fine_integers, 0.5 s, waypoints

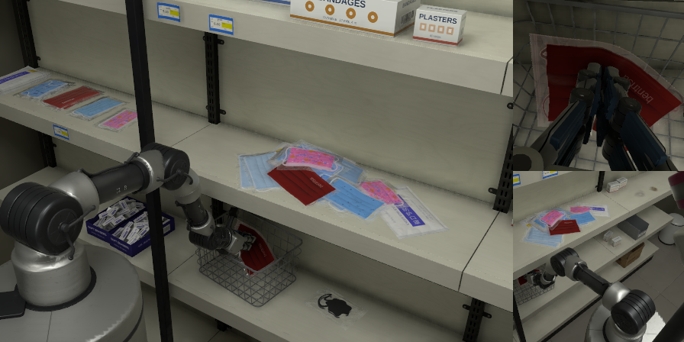R 550 -484 123, 59 -55 -58, -76 -62 -18, 4. Camera -992 -227 1270, 85 -16 -49, -18 -98 0
54969,-48408,12334,22985,-12194,12864,412

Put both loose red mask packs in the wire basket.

54855,-48486,12434,23019,-12143,12873,3366
